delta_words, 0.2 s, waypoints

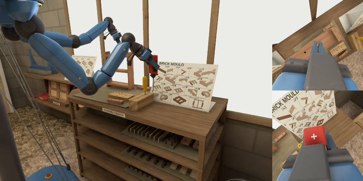R 104 177 1034, 65 70 28, 40 0 -92, 46. L -126 91 1508, 41 91 8, 20 -1 -98, 6. Base. Camera 455, -1 30 95, 100 3 0

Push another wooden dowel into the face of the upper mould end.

R up 1 near 1 close 10 L right 1 down 16 away 3 tipaway 0 close 6 B500500500
